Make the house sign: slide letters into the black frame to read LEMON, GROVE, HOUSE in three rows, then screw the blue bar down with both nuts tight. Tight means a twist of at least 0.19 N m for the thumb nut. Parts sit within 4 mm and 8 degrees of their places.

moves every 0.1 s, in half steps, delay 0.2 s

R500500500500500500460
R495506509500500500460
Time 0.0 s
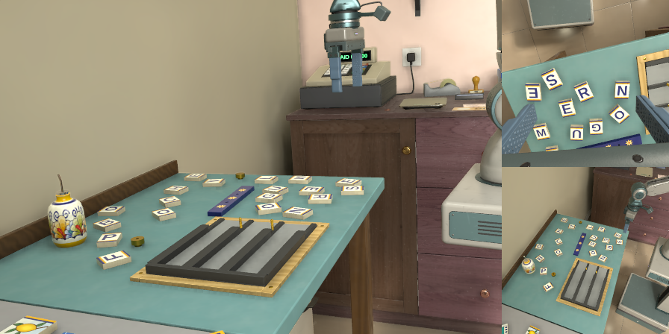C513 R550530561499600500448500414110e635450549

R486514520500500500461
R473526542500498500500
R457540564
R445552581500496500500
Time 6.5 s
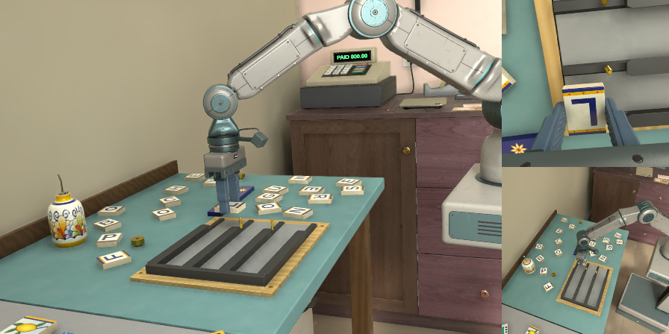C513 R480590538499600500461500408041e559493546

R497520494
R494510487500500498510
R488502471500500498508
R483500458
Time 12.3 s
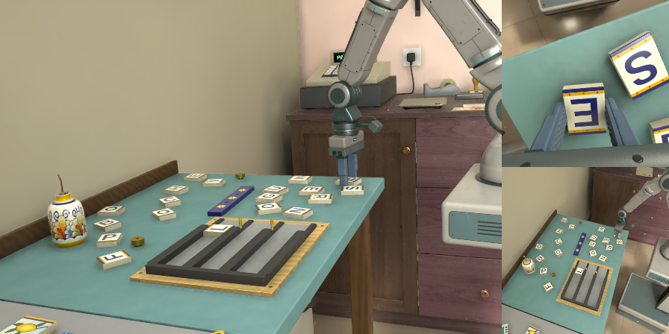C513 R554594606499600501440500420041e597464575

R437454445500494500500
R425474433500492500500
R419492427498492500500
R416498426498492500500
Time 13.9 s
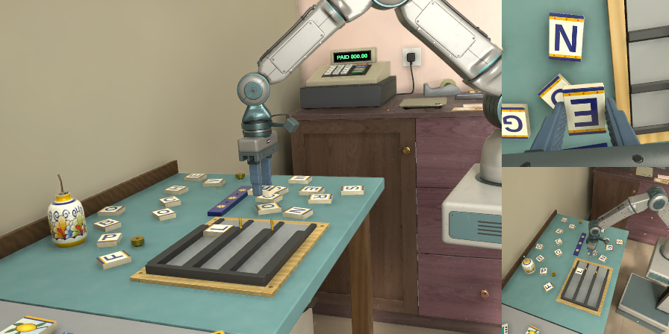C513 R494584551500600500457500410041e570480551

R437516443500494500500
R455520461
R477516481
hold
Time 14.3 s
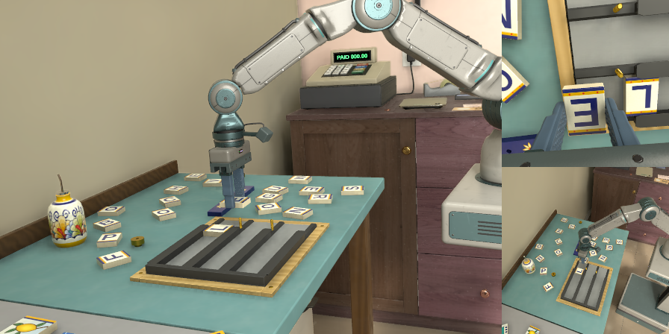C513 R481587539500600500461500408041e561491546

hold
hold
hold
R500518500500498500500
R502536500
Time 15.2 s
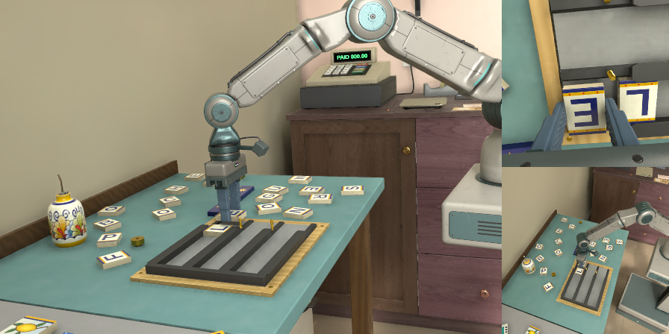C513 R480594538500600500461500408041e558494545

R488502471500500500508
R483500458
R475500445
R475498443
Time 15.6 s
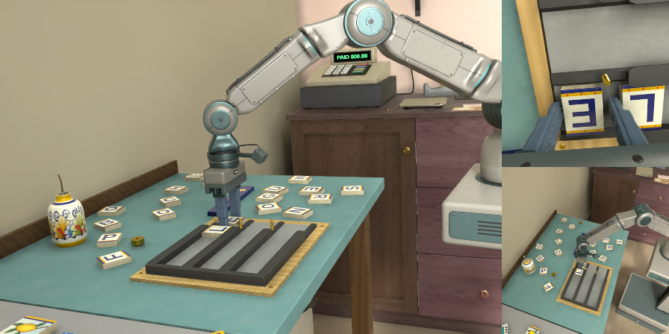C513 R479596534500600500461500408049e557497543

R480500454
R489498473
hold
hold
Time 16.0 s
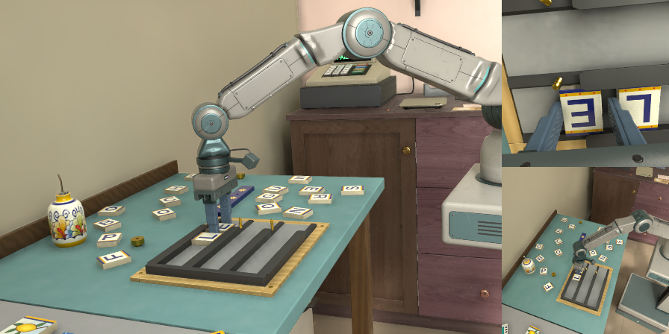C513 R475596524500600500461500408049e554502538

hold
R500500500
R500496500
R500480502
R505460507
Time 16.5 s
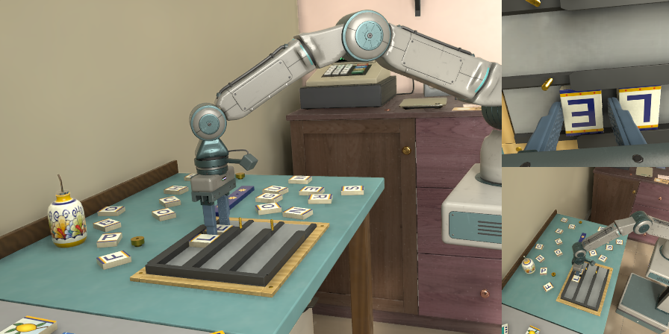C513 R474596523500600500461500408049e554502538

R516446530
R529446557500500500511
R540462582
R548480593
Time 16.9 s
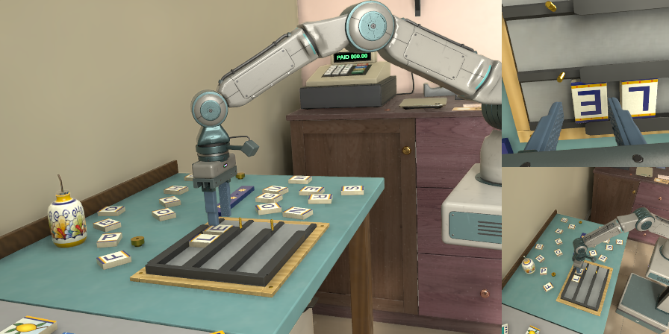C513 R477587529499600500461500408049e558495541

R552494598
R553496600
R553500600500502500500
R551500601
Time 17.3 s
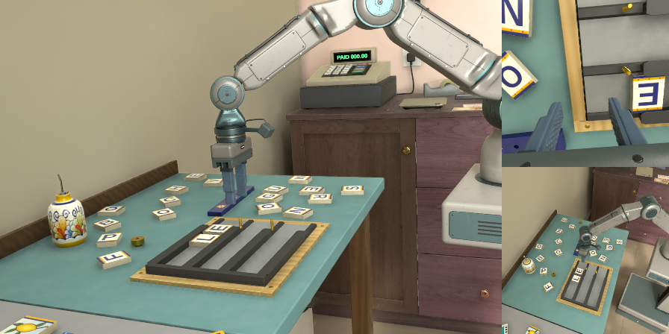C513 R486584548499600500461500408060e565485551

R551500601
R551500601
R551500601
R553500600
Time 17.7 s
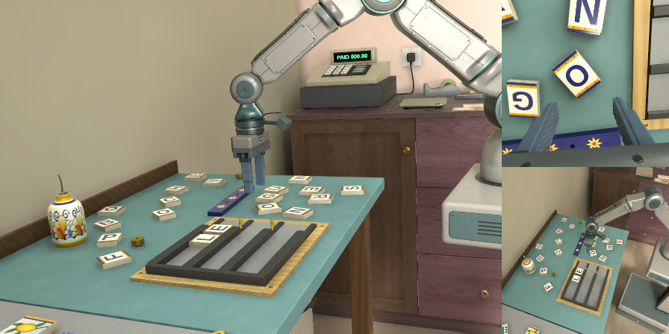C513 R496584568499600500461499408060e571479560

R551498601
R553500600
R550500599
R550500599
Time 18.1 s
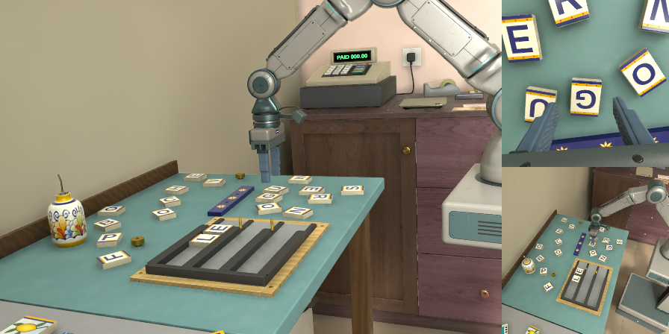C513 R506584589499600500461500408060e577475569

R551500601
R551502601
R550506599
R550514593
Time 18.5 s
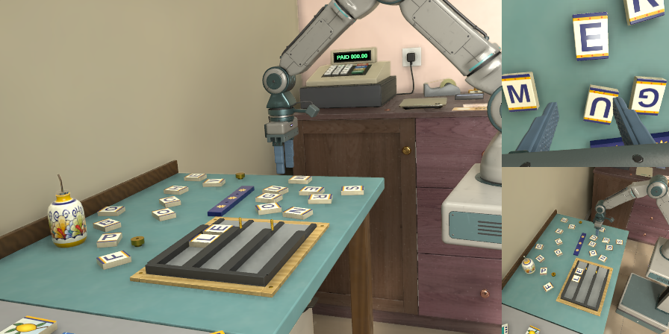C513 R516584609499600500461500408060e582474578

R537524572
R524532547
R511524521
hold
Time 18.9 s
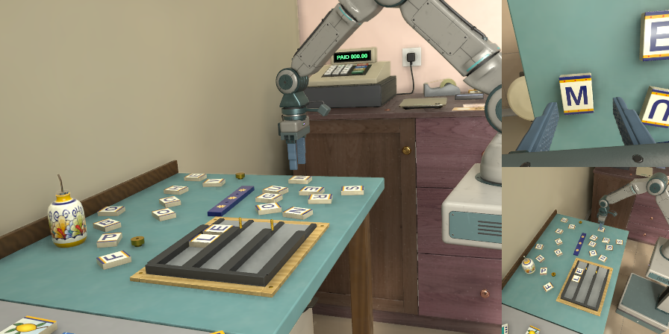C513 R524589624499600500461500408060e584477586

hold
hold
hold
R498520500
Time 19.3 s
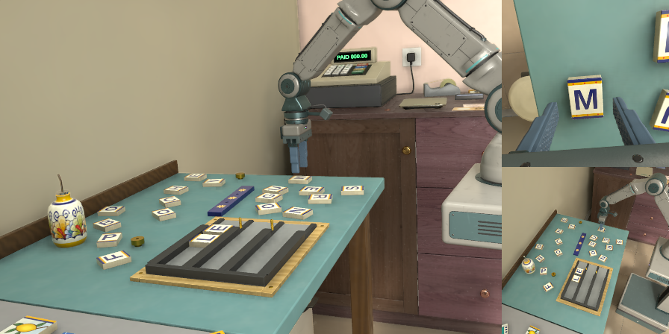C513 R524590625499600500461500408060e584477587

R498538500500502500500
R498546500
R500534500
R502518500
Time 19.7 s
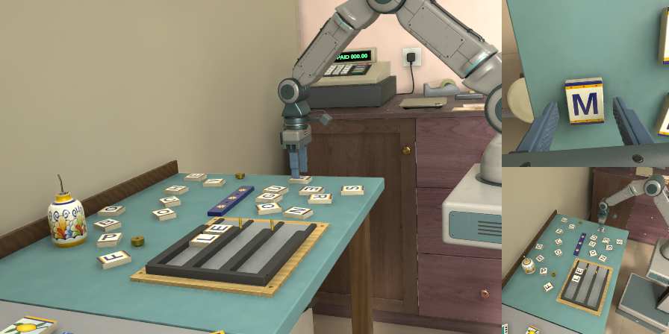C513 R524595625499600500460500408060e582479588

hold
hold
R500500500500500500460
R500500500500500500460
R500500500500500500460
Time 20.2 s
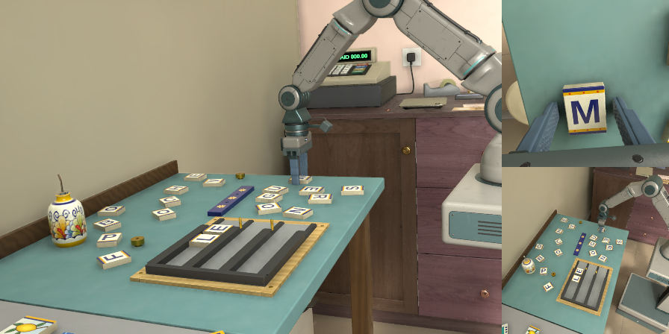C513 R524598625499600500460500408060e580481589

R500500500500500500490
R500500500500500500490
R500500500500500500490
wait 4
R500478500
R498456496500496500500
R487436475500474500500
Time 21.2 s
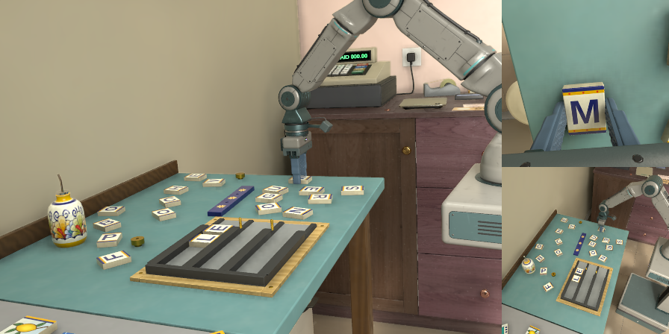C513 R524598625499600500460500408041e581481589

R476436449500448500500
R461452426500422500500
R455474411500408500500
R450492405500400500500
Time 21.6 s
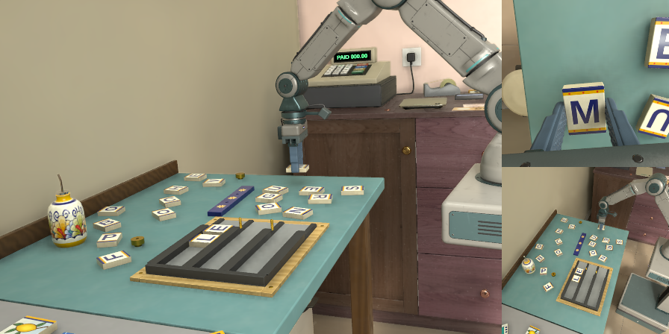C513 R521586619499600500482500402041e585475584

R450498405500400500500
R450500405498400500500
R450502405498400500500
R450500405500400500500
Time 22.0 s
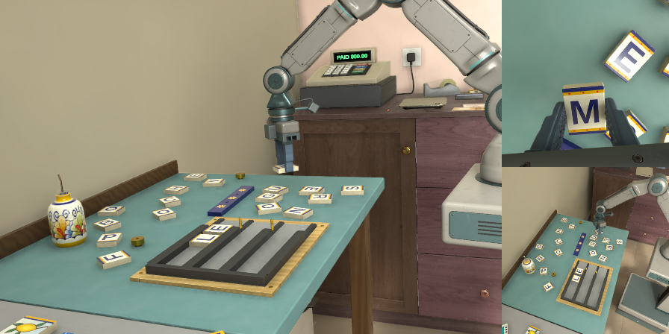C513 R511584600499600500549501413041e582476582

R450500405500400500500
R450500405500400500500
R450502405500400500500
R450500405500400502500
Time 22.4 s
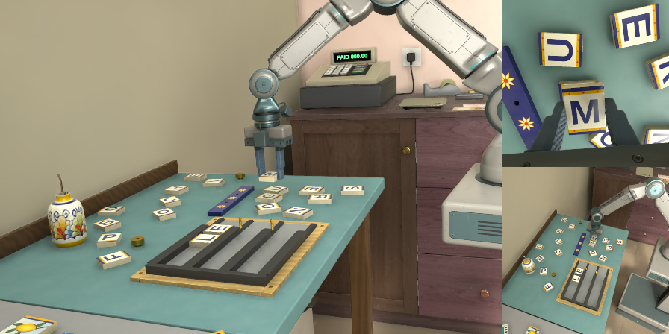C513 R503584583499600500590500456041e578479580

R450500405498402502500
R450500405498400500500
R450500405500400500500
R450502407500402502500
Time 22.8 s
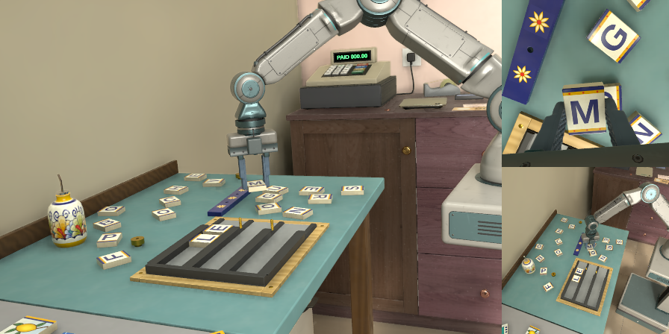C513 R492584561499600499595501532041e568487577

R453506411500408502500
R463516430500426500500
R474522451500448500500
R487516475500472500500
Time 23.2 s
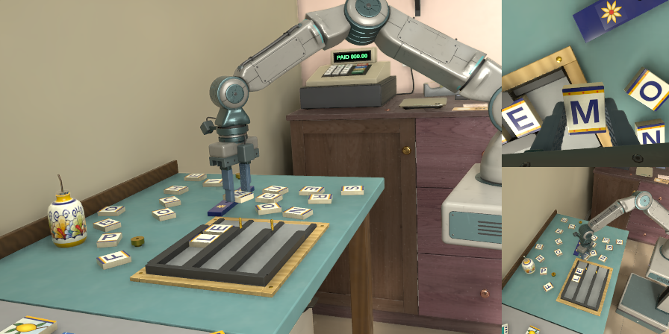C513 R482585543499600499555501584041e560497571

hold
hold
hold
hold
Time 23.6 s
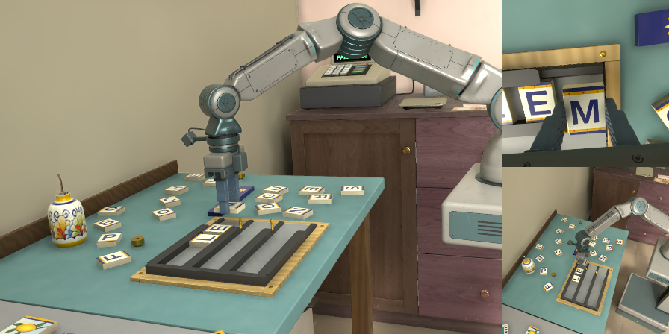C513 R480588538499600500539501592041e558499569

R502520502
R502538502
R502544500
R500532498500500502500
R497518494
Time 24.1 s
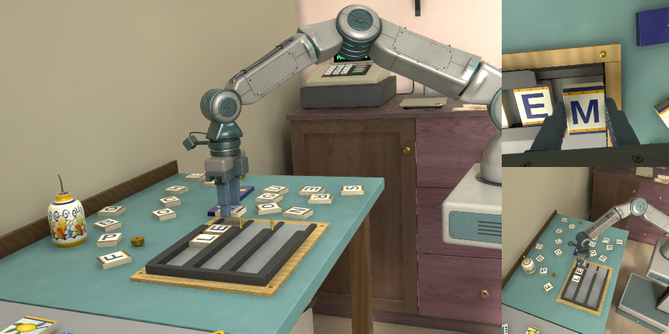C513 R480593538500600500540501592041e556502570

R495508489500500500510
R486502471500500500508
R483502456
R477498442
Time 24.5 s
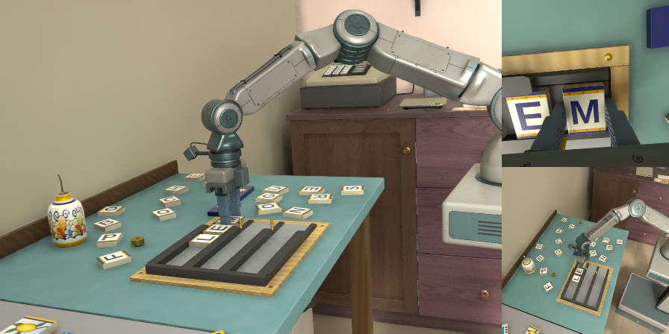C513 R479596537499600500540501592051e555504568

R475498443
R481498456
R489500475
R497498490
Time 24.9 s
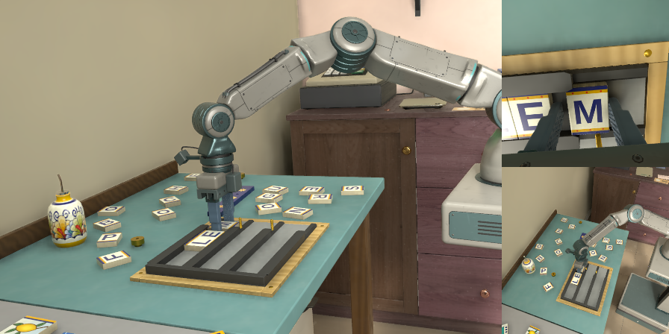C513 R475596526499600500540501592049e551508560

hold
hold
R500500500
hold
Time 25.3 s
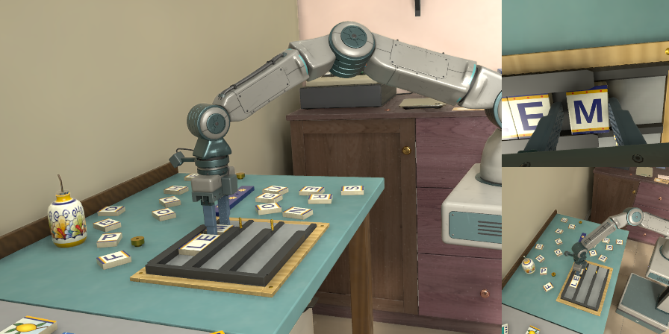C513 R474596523499600500540501592049e551509559

R500490502
R500470502
R507450511500516500500
R517442526498546500500
R529452543498576500511
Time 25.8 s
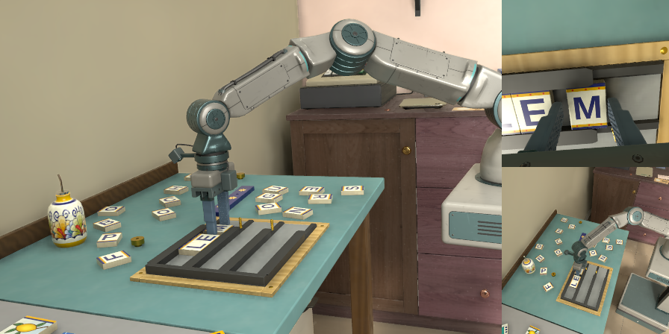C513 R475591524499600500542501591049e552506559

R535470552500594500500
R537488554500600498500
R537498554500602498500
R539500556500604500500
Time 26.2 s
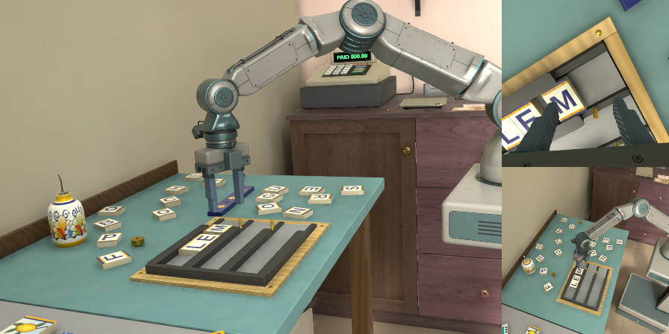C513 R481584533499600499586501552060e559495563

R539500554500604500500
R539498554500604500500
R537500556500604498500
R537500556500604500500
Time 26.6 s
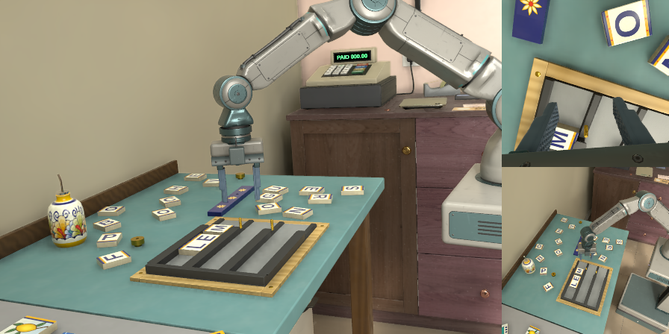C513 R487584543499600499600501491060e564488564

R537500556500604500500
R539502554500602500500
R539508554500600498500
R532518546500588500500
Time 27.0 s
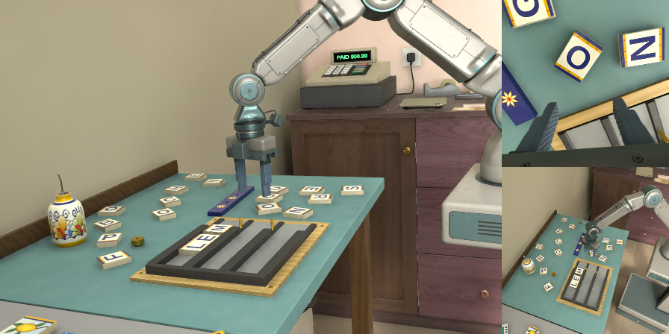C513 R495584556499600500563501422060e571480564

R522530534500564500500
R512530519500538500500
hold
R502504502500504500500
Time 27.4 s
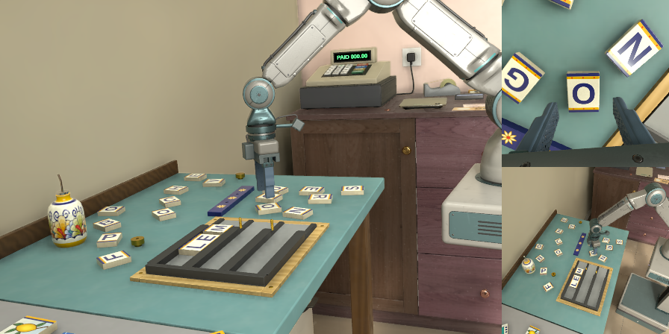C513 R500589563499600500520500402060e572478563

hold
hold
R498520500
R500538500
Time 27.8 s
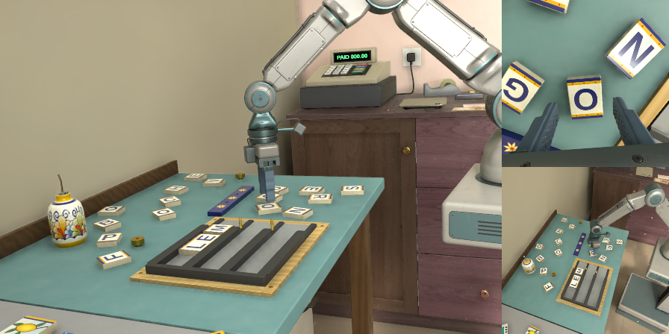C513 R500590563499600500518500402060e572478563

R500546500
R500534500
R500518500
hold
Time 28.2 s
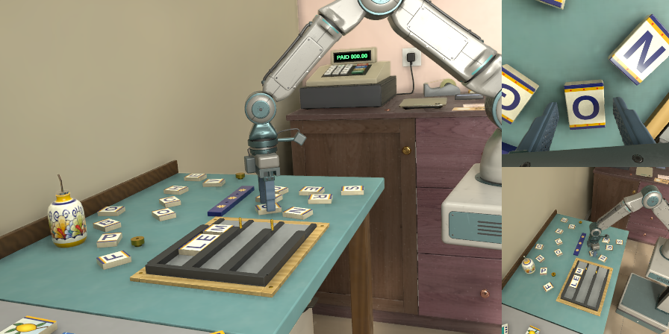C513 R500597563499600500518500402060e569482564

hold
R500500500500500500460
R500500500500500500460
R500500500500500500460
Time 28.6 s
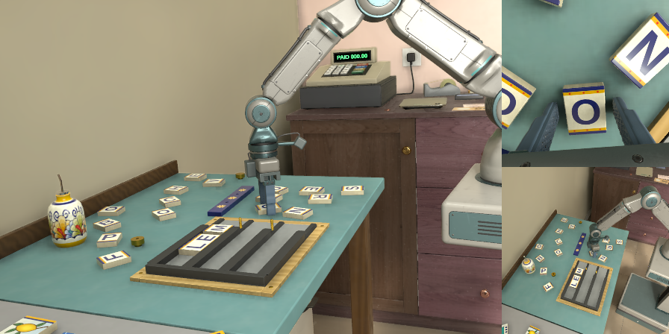C513 R500598563499600500518500402049e569482564

R500500500500500500490
R502496500500500500490
R502478500500500500490
R498456498500502500500
R486440484500512500500
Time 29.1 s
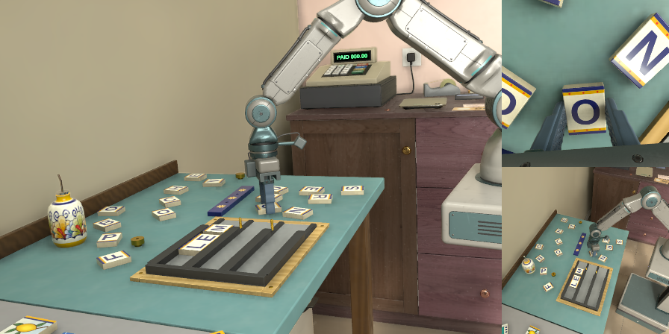C513 R500597563499600500518500402041e569482563

R472436467500522500500
R460452451500532500500
R455474445500536500500
R451494442500540500500
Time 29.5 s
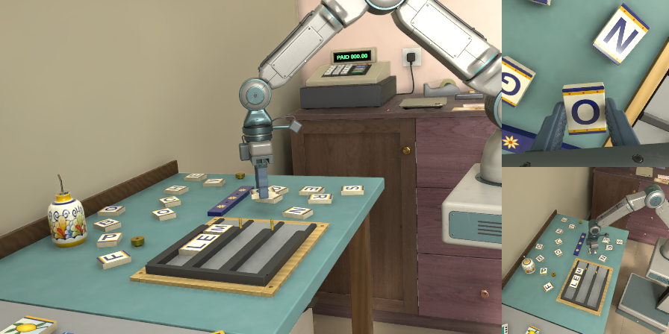C513 R496585557499600500505500400041e571479559

R449500442500540500500
R450504440500540500500
R453506443500538500500
R462514452500530500500
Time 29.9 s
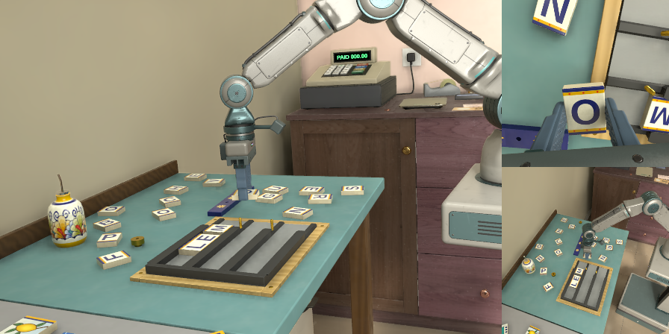C513 R486585546499600500477500403041e565485551

R472520467500522500500
R486516484500512502500
R495506495
hold
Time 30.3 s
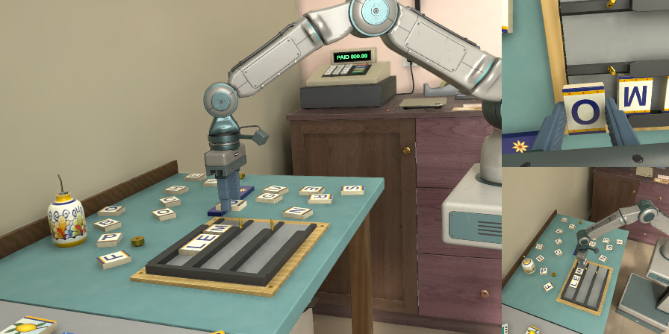C513 R480588538500600500461500408041e560492545

hold
hold
R500520500
R500540500498500498500
R500546500
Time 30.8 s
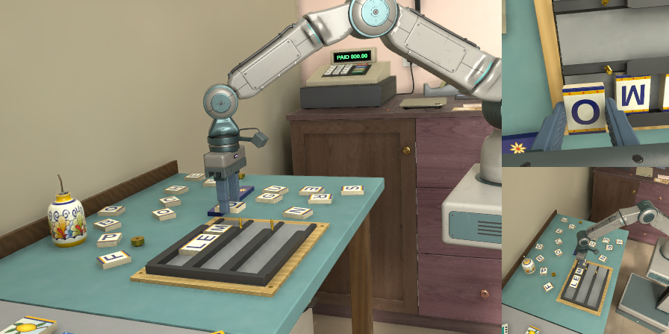C513 R480588538499600500461500408041e560491545

R498534500
R499518494
R494508487500500502510
R488502471500500500508
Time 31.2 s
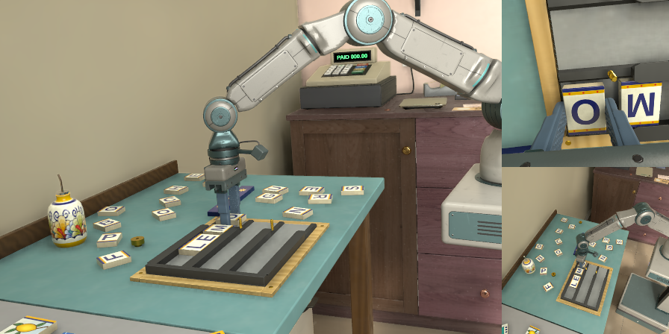C513 R480596538500600499461499408041e558496546

R483502456
R477500444
R475498443
R481498456
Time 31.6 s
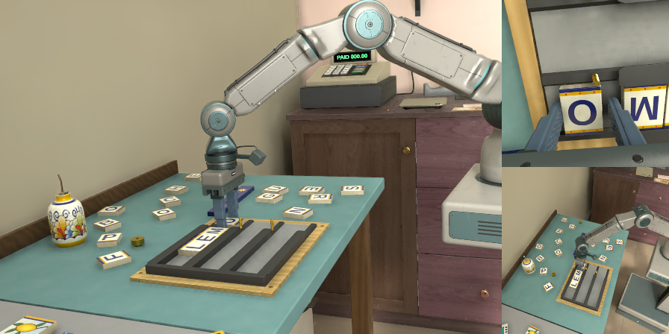C513 R477597531500600499461499408049e556499541

R489498473
hold
hold
hold
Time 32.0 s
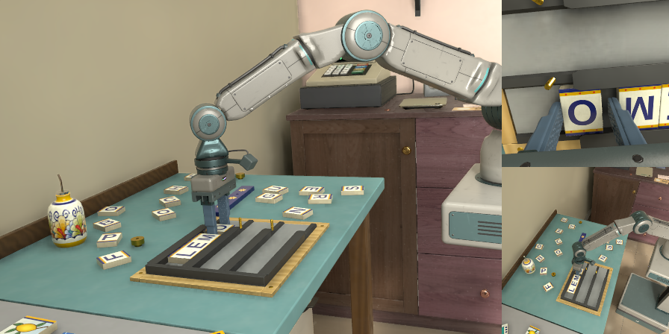C513 R474596523500600499461499408049e554503538

R500500500
hold
R500490502
R500470504
R513452510
R537444522500504502500
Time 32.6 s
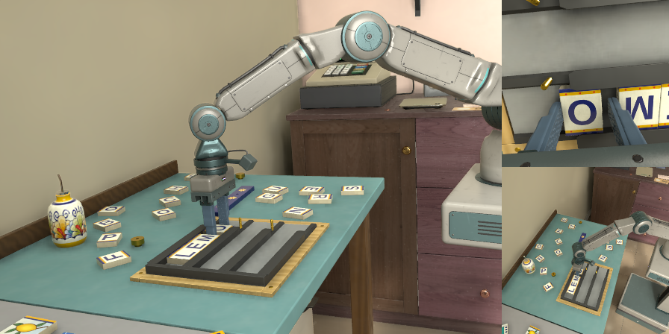C513 R474595523500600499461499408049e555502538

R561454537500510500511
R576468547500512500500
R583486552500514500500
R587494554500514500500
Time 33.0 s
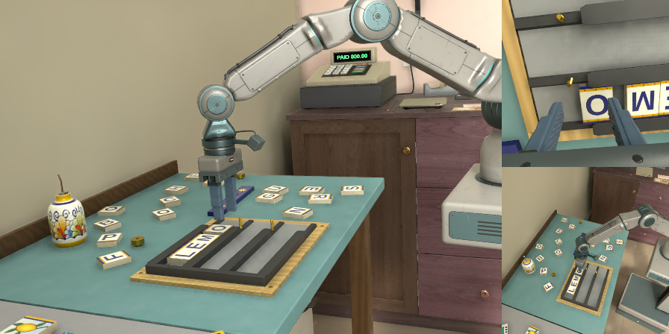C513 R482585529499600499457499410060e563488542

R589498556500514498500
R589502554500512498500
R587506552500514500500
R585512550502514500500
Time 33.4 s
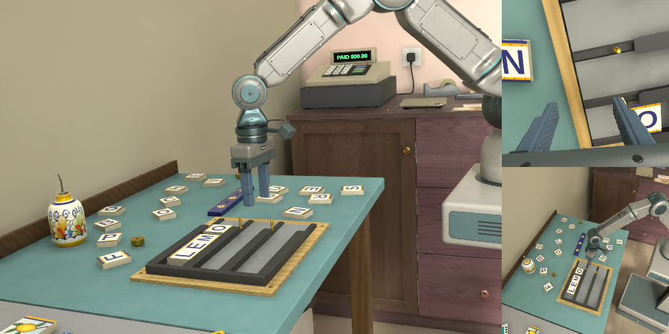C513 R499584540499600499449499414060e574475546

R572520544502512498500
R548528530500506498500
R526526515
R511514507500502500500
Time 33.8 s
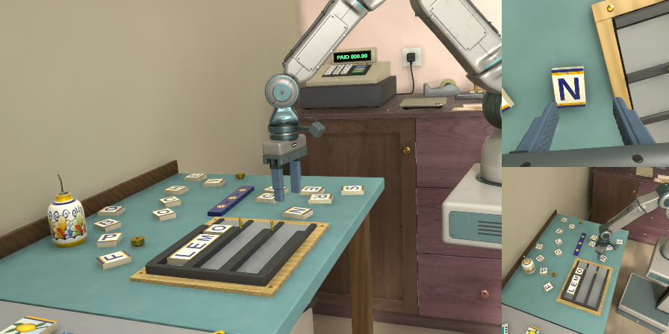C513 R515587549499600500442499419060e581470549

hold
R500500500
hold
R500504500
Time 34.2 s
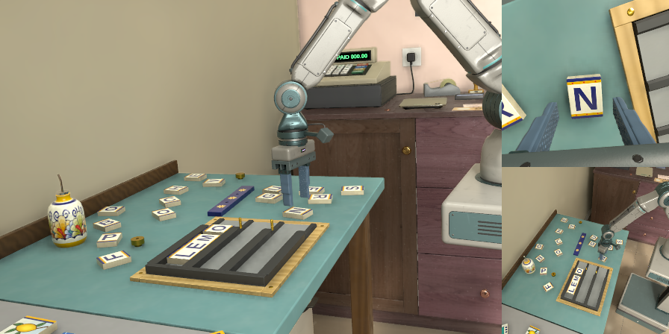C513 R517590551499600500441499419060e581470550

R500520500
R500536500
R500542500
R500534500
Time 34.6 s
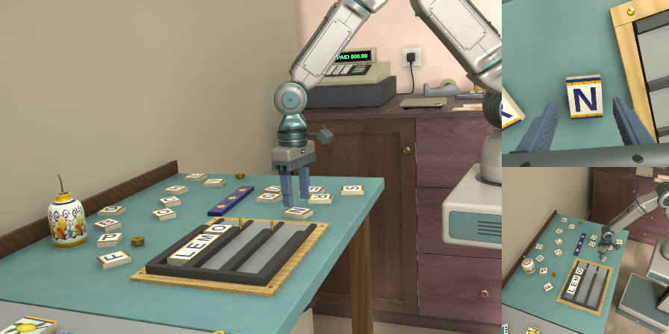C513 R517593551499600500441499419060e579471550

R500518500
R500506500
hold
R500500500500498500460
